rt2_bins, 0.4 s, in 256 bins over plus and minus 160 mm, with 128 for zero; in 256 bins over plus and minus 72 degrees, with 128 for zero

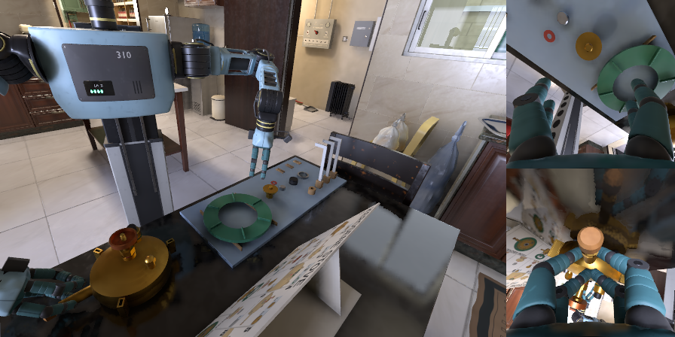R 494 -131 818, -5 78 -63, -88 -33 -34, 14, tips 18 -16 130, 19 14 130, -19 5 131, -19 -5 131. L 273 389 910, -5 -8 -100, 90 -44 0, 112, tips 18 64 132, 19 -64 132, -19 -64 132, -19 64 132. Base. Camera 892 78 1302, -78 37 -51, 40 92 5

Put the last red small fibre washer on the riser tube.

0 128 128 128 128 128 128 255 128 128 128 128 128 128 128 128 128 128 128 128 121 139 129 128 128 121 28 128 119 128 128 138 128 128 138 128 128 118 128 128 128 128
